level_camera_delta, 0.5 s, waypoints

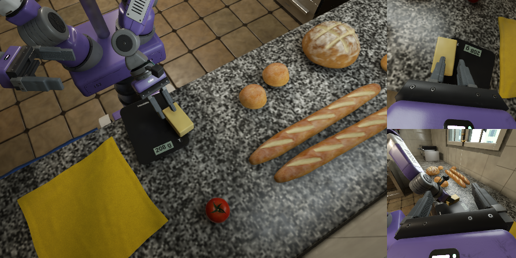R -317 438 361, 99 13 3, 6 -23 -97, 94. L -108 651 364, 40 74 -54, -80 0 -60, 31. Camera 724, -4 91 42, 100 4 0

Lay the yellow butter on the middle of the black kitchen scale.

L500500500500500500493
